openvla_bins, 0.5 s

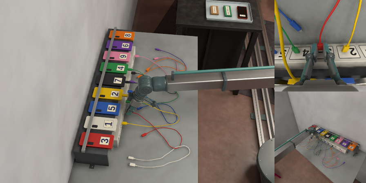R -40 102 1758, -34 59 73, -12 75 -65, 15. Base. Camera 1434, 0 -66 -75

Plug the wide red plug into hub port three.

113 127 130 128 128 128 0 128 128 128
